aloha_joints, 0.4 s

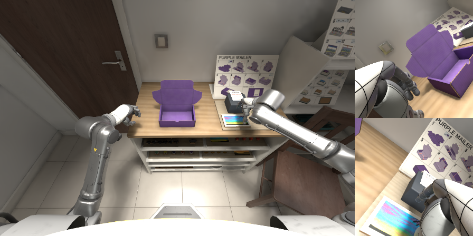R joints 24 60 -36 114 33 -68 54, 626 -367 914, 0 0 -100, 100 -6 0, 73, tips 9 -10 133, 16 112 134, 6 47 80, -11 44 71. L joints 3 14 -6 134 24 -71 -3, 560 220 954, 39 -17 -91, -83 37 -42, 27, tips 15 -29 134, 25 -72 135, 7 -72 135, -11 -73 132. Torso joints 777. Base. Head 0 50. Camera 132 -1 1471, 64 0 -77, 0 -100 0
[0.046, 0.251, -0.101, 2.330, 0.415, -1.236, -0.059, 0.26, 0.015, -0.029, 0.134, 0.025, -0.072, 0.135, 0.007, -0.072, 0.135, -0.011, -0.073, 0.132, 0.423, 1.052, -0.635, 1.986, 0.580, -1.183, 0.944, 0.71, 0.009, -0.010, 0.133, 0.016, 0.112, 0.134, 0.006, 0.047, 0.080, -0.011, 0.044, 0.071, 0.777, 0.000, 0.000, 0.000, 0.002, 0.871]

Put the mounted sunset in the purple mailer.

[0.046, 0.251, -0.101, 2.330, 0.415, -1.235, -0.059, 0.26, 0.015, -0.029, 0.134, 0.025, -0.072, 0.136, 0.007, -0.072, 0.135, -0.011, -0.074, 0.132, 0.409, 1.035, -0.643, 1.967, 0.551, -1.162, 0.944, 0.71, 0.008, -0.011, 0.133, 0.016, 0.112, 0.134, 0.006, 0.047, 0.080, -0.011, 0.044, 0.071, 0.777, 0.000, 0.000, 0.000, 0.005, 0.870]
